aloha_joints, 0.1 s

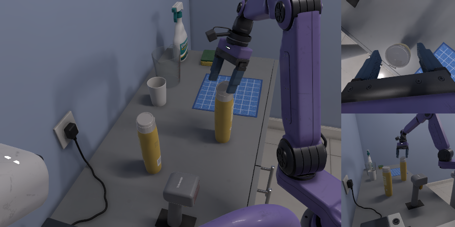R joints -11 29 21 97 22 76 61, 475 -3 235, -8 40 -91, 100 7 -6, 78. Camera -153 422 780, 70 -28 -66, -43 -90 -8
[-0.190, 0.498, 0.364, 1.686, 0.379, 1.324, 1.066, 0.83]

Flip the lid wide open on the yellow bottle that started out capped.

[-0.150, 0.570, 0.348, 1.798, 0.601, 1.284, 1.023, 0.75]
